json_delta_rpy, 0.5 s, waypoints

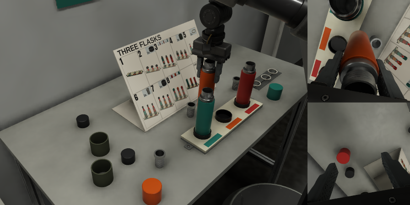R 437 -382 272, 1 0 -100, -70 71 0, 73. L 406 58 194, 0 0 -100, 96 -28 0, 52. Base. Camera 305 910 687, 26 -77 -58, -95 -32 0

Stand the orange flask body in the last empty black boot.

{"right": {"position": {"x": 0.1, "y": 0.4, "z": 0.3}}, "left": {"position": {"x": -13.6, "y": -9.1, "z": -13.1}, "rotation": {"roll": -0.2, "pitch": 0.1, "yaw": 0.0}, "grip": 0.40}}
